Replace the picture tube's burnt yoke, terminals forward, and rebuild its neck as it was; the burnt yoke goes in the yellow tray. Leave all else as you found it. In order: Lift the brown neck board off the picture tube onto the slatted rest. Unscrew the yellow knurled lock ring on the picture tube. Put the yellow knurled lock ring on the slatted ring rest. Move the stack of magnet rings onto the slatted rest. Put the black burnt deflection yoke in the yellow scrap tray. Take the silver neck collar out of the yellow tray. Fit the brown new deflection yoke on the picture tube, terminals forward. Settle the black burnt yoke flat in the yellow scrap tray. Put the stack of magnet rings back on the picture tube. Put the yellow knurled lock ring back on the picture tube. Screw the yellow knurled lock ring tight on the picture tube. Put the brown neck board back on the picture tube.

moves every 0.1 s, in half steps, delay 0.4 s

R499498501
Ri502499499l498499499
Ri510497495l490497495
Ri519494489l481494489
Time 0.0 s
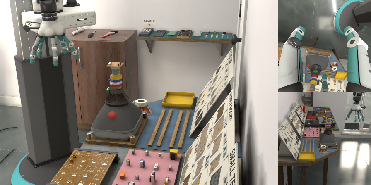C522 R410603614500600500582500557158t500410647i585472647m553573647r447573647l415472647e392471686

Ri518494489l482494489
Ri516495489l484495489
Ri513496490l487496490
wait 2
R500498503
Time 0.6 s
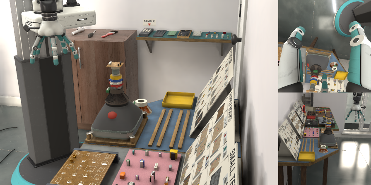C522 R410603614500600500582500557158t500410647i604466636m553573647r447573647l396466636e392471686

R507496507500504500500t500504500m498497500r502497500
R516494515500510500500t500507500m496494500r504494500
R537488528500518500500t500510500m494492500r506492500
R554482540500524500500t500511500m494491500r506491500
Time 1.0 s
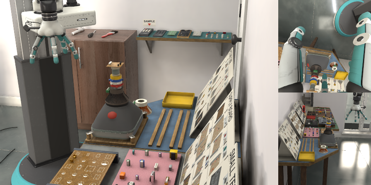C522 R410603614500600500582500557158t500410647i613463629m553573647r447573647l387463629e392471686

R565478546500530500500t500509500m494491500r506491500
R570476552499532499500t500507500m494491500r506491500
R573476552499534499500t500505500m493491500r507491500
R572476553501534499500t500505500m493491500r507491500
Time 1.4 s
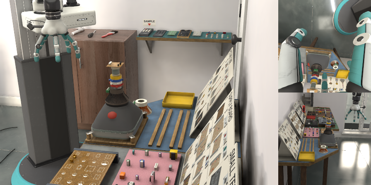C522 R417601618500600500588500548146t500419647i613463629m548566647r452566647l387463629e394469690

R573476552501534499500t500506500m493491500r507491500
R573476552501534499500t500507500m493491500r507491500
R572476553501534499500t500508500m493491500r507491500
R570476552501534499500t500508500m493491500r507491500
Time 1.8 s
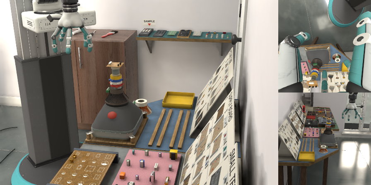C522 R435596631499600499598501521120t500429647i613463629m539554647r461554647l387463629e397467698

R566478548500532497500t500509500m493490500r507490500
R558480542501528499500t500509500m494491500r506491500
R539486530501520499500t500508500m497496500r503496500
R522492518501512499500t500509500m498497500r502497500
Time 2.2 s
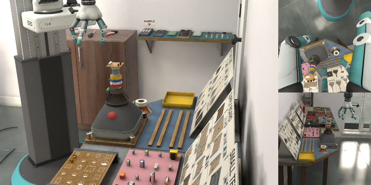C522 R450592641499600500600501498100t500436647i613463629m532545647r468545647l387463629e400466704

R508494509t500510500
Rt500503499i499500500m497497499r503497499l501500500
Rt500510497i497501503m493491497r507491497l503501503
Rt500503500i500499500m500499500r500499500l500500499
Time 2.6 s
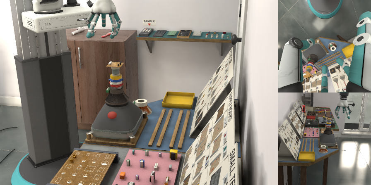C522 R462588649499600500598501479078t500448647i613463629m526536647r474536647l387463629e402466706

Rt500505499i500500501m499498499r501498499l500500501
Rt500499501i501500499m503504501r497504501l499500499
R494498500
Rt500499501m502503501r498503501
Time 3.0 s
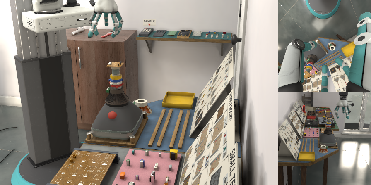C522 R462588649500600500598500479065t500456645i612464630m522531646r478531646l388464630e402466706

hold
R496498501
hold
hold
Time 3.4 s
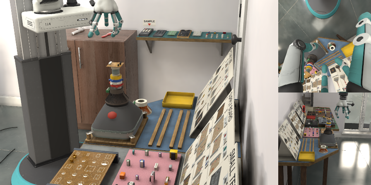C522 R462588649500600500598500479070t500457647i613463629m525535647r475535647l387463629e402465706

B502499500
B509497500
B518493500
B527489500
B534486500
B540484501
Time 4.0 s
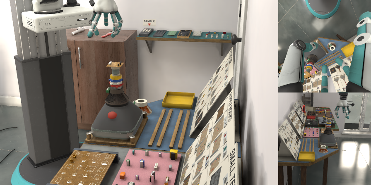C522 R462588649500600500598500479070t500457647i613463629m525535647r475535647l387463629e402465705

B545482501
B548481500
B549481500
B547481501
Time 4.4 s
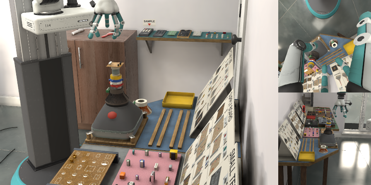C522 R465588635500600500598500479070t500457647i613463629m525535647r475535647l387463629e406465690

B544482501
B540484500
B534487500
B526490500
